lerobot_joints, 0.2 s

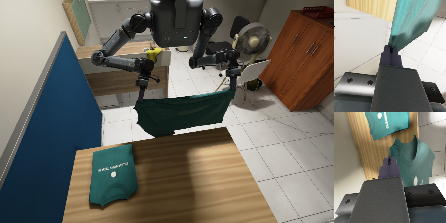R joints 14 59 -51 141 39 -100 118, 404 -296 1146, 55 -31 -78, -82 -1 -57, 4. L joints -9 -12 15 142 19 -96 -127, 401 323 1146, 57 0 -82, -82 -1 -57, 4. Torso joints 611. Base. Camera 1142 -273 1838, -65 13 -75, 18 98 1
{"right_j1.pos": 13.8, "right_j2.pos": 59.0, "right_j3.pos": -51.0, "right_j4.pos": 141.1, "right_j5.pos": 39.2, "right_j6.pos": -100.0, "right_j7.pos": 118.2, "right_grip.pos": 4, "left_j1.pos": -9.4, "left_j2.pos": -12.0, "left_j3.pos": 14.8, "left_j4.pos": 141.8, "left_j5.pos": 18.8, "left_j6.pos": -96.4, "left_j7.pos": -127.3, "left_grip.pos": 5, "t1.pos": 611.0, "forward.pos": 0.0, "left.pos": 0.0, "turn_left.pos": 0.0}

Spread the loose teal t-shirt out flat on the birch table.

{"right_j1.pos": 14.2, "right_j2.pos": 59.0, "right_j3.pos": -50.5, "right_j4.pos": 141.7, "right_j5.pos": 39.4, "right_j6.pos": -101.0, "right_j7.pos": 117.8, "right_grip.pos": 0, "left_j1.pos": -9.0, "left_j2.pos": -11.0, "left_j3.pos": 14.6, "left_j4.pos": 142.3, "left_j5.pos": 18.3, "left_j6.pos": -97.6, "left_j7.pos": -126.0, "left_grip.pos": 2, "t1.pos": 585.8, "forward.pos": 0.0, "left.pos": 0.0, "turn_left.pos": 0.0}
